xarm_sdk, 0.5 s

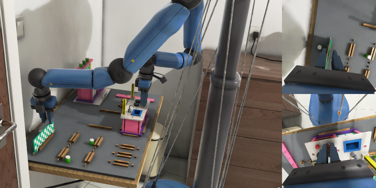R 231 -27 886, 0 0 -100, 0 100 0, 13. L 601 229 861, 0 -28 -96, -100 0 0, 22. Base. Camera 36 1354 1536, 14 -91 -40, -98 -18 7
right.set_servo_cartesian([231.2, -26.8, 885.9, -179.9, 0.2, -180.0])
right.set_gripper_position(115)
left.set_servo_cartesian([601.4, 229.5, 861.5, -179.8, -16.2, -90.0])
left.set_gripper_position(195)
base.move(0.0, 0.0, 0.0)

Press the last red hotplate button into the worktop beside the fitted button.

right.set_servo_cartesian([227.0, -26.5, 876.9, -179.9, 0.2, -179.5])
right.set_gripper_position(0)
left.set_servo_cartesian([601.2, 229.4, 861.5, -179.8, -16.2, -90.0])
base.move(-0.1, 0.0, 0.0)
